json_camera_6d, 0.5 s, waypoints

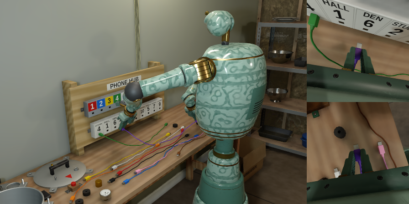R 303 123 1958, 37 71 59, 70 20 -68, 14. L -188 151 1697, -39 73 56, 61 -25 75, 14. Base. Camera 818, -2 -95 -32
{"right": {"position": [0.303, 0.123, 1.958], "rotation": [0.608, -0.671, 0.424, 0.701, 0.204, -0.683], "gripper": 0.014}, "left": {"position": [-0.188, 0.151, 1.697], "rotation": [-0.687, -0.638, 0.347, 0.612, -0.251, 0.750], "gripper": 0.014}, "base": [0.000, 0.000, 0.000]}

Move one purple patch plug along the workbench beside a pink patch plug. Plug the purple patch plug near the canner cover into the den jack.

{"right": {"position": [0.326, 0.177, 1.965], "rotation": [0.632, -0.664, 0.400, 0.673, 0.214, -0.708], "gripper": 0.000}, "left": {"position": [-0.200, 0.149, 1.714], "rotation": [-0.665, -0.648, 0.371, 0.645, -0.247, 0.724], "gripper": 0.000}, "base": [0.000, 0.000, -0.001]}
